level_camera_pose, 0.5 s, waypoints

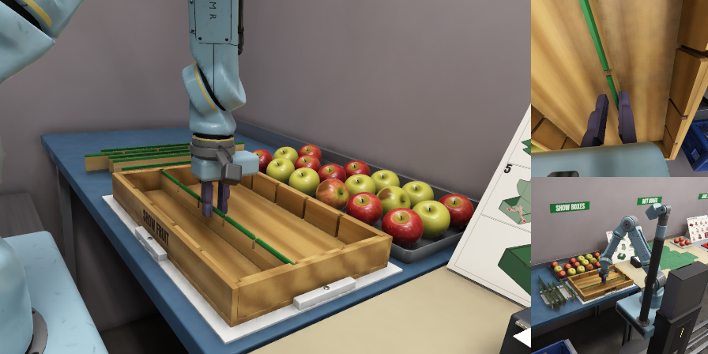R -69 251 601, 0 100 -1, -81 -1 -59, 16. Base. Camera 299, 2 30 95, 100 -8 0
R483563400500600499419499441016 B500500500

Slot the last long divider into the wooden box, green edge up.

R480550403500600499414499449016
